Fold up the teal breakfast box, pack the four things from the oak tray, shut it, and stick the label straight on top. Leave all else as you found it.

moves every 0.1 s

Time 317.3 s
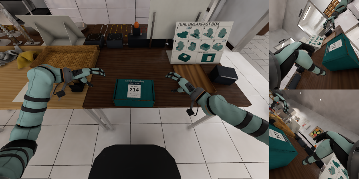C555 R545600328454567559460426553075t513495605i518583605m503583605e626580239 L451596331544587523423550460075t512505604i518417605m503417605e394605254 E500547

hold
hold
hold
hold
hold
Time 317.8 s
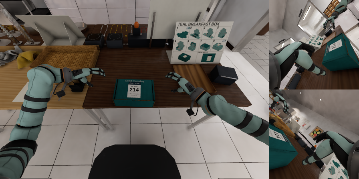C555 R545600328454567559460426553075t513495605i518583605m503583605e626580239 L451596331544587523423550460075t512505604i518417605m503417605e394605254 E500547

done
